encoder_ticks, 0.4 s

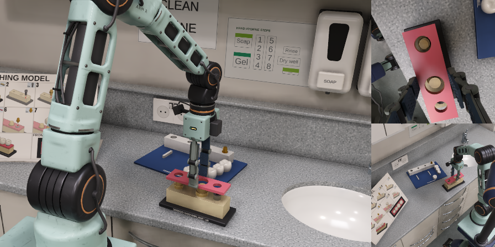R joints 2 14 -20 117 6 50 72, 408 -143 110, 0 0 -100, 99 -15 0, 51. Torso joints 355. Base. Camera -515 -394 639, 88 28 -37, 32 -95 4
2076,2208,1817,3383,2116,2612,2873,51,355,0,0,2048

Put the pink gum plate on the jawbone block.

2080,2222,1821,3391,2124,2590,2861,42,355,0,0,2048
